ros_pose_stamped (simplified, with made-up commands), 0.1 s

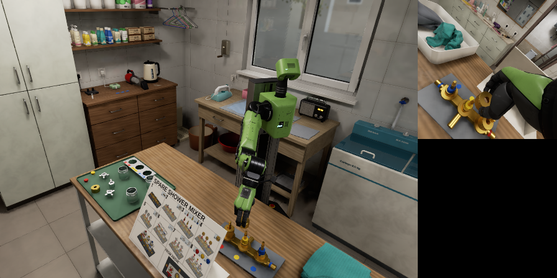R 664 -490 988, 0 0 -100, 69 -73 0, 35, tips 15 21 124, 23 71 125, 6 72 125, -10 43 56. Base. Camera 1372 -904 1775, -83 29 -47, 31 95 3
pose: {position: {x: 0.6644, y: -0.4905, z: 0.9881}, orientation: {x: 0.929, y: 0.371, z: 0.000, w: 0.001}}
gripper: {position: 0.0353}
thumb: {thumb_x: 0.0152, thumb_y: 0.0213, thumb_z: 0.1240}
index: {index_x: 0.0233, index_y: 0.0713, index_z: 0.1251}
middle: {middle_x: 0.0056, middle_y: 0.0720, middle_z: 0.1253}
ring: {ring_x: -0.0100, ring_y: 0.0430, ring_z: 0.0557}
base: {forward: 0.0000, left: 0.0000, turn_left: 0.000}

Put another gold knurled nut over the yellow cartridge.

pose: {position: {x: 0.6677, y: -0.4891, z: 0.9856}, orientation: {x: 0.927, y: 0.374, z: 0.000, w: 0.001}}
gripper: {position: 0.0207}
thumb: {thumb_x: 0.0160, thumb_y: 0.0375, thumb_z: 0.1201}
index: {index_x: 0.0225, index_y: 0.0635, index_z: 0.1234}
middle: {middle_x: 0.0063, middle_y: 0.0636, middle_z: 0.1228}
ring: {ring_x: -0.0100, ring_y: 0.0430, ring_z: 0.0556}
